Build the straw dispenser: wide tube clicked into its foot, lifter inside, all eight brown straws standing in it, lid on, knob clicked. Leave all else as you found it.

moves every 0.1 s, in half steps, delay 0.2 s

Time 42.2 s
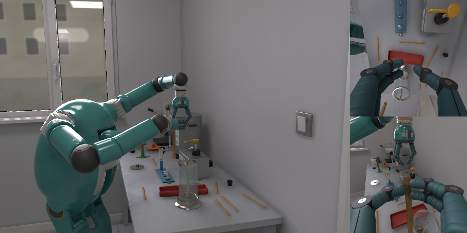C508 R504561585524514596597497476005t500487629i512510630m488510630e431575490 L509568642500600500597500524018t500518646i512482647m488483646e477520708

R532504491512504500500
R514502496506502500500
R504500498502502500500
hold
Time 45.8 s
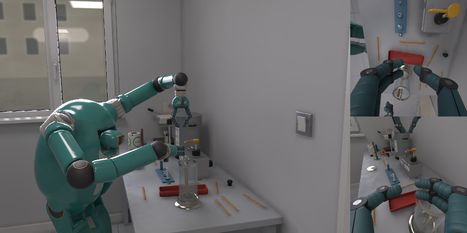C508 R495592589520534592598493481021t500480629i512518631m488518631e427576487 L509568642500600500597500524018t500518646i512482647m488483646e477519708

R458536551464492503500e549434522
R460548549464492501500 Le496494502
R463556547464492503500
R465556547464492503500
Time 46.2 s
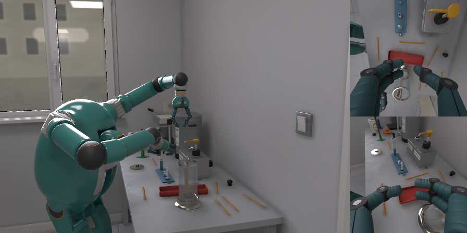C508 R485598600514558580599491489021t500480629i512518631m488518631e438563492 L509568642500600500597500524018t500518646i512482647m488483646e477519708

R465560545464492503500
R465560545462492501500
R463560547462492501500
R463560547464492503500
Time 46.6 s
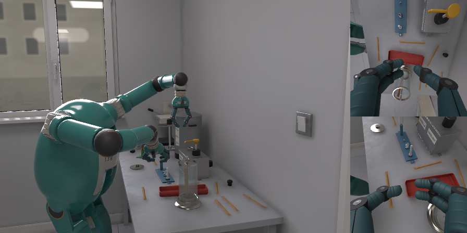C508 R477612610509577563600491498021t500480629i512518631m488518631e450557505 L509568642500600500597500524018t500518646i512482647m488483646e477519708

R465560547464492503500
R463562547462492503500
R463562547462492501500
R463560547464492501500
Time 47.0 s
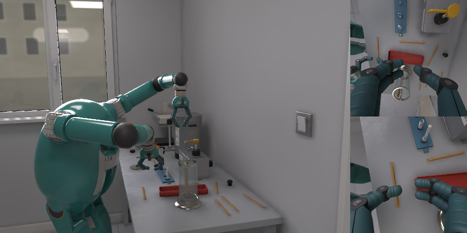C508 R470623618504590543600492506021t500480629i512518631m488518631e458557520 L509568642500600500597500524018t500518646i512482647m488483646e477518708

R463560547466492503500e516506623
R465562543466494503500
R473558535472494501500
R479552525480496499500
